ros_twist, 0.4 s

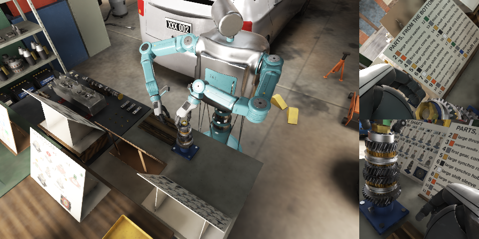R 402 -200 132, -17 47 -86, 94 34 0, 28, tips 15 17 125, 15 76 126, 6 43 74. L 455 -39 257, 0 0 -100, -96 28 0, 47, tips 15 -16 125, 24 -77 125, 6 -77 125. Base. Camera 1075 396 1105, -54 -40 -74, -56 83 -4

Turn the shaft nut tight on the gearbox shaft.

right_twist: {linear: {x: 0.000, y: 0.000, z: 0.000}, angular: {x: 0.00, y: 0.00, z: 0.00}}
right_gripper: {position: 0.028}
right_thumb: {thumb_x: 0.000, thumb_y: 0.000, thumb_z: 0.000}
right_index: {index_x: 0.000, index_y: 0.000, index_z: 0.000}
right_middle: {middle_x: 0.000, middle_y: 0.000, middle_z: 0.000}
left_twist: {linear: {x: 0.048, y: 0.019, z: -0.003}, angular: {x: 0.00, y: 0.00, z: 0.00}}
left_gripper: {position: 0.038}
left_thumb: {thumb_x: 0.000, thumb_y: -0.003, thumb_z: -0.001}
left_index: {index_x: 0.000, index_y: 0.000, index_z: 0.000}
left_middle: {middle_x: 0.000, middle_y: 0.000, middle_z: 0.000}
cmd_vel: {linear: {x: 0.000, y: 0.000}, angular: {z: 0.000}}
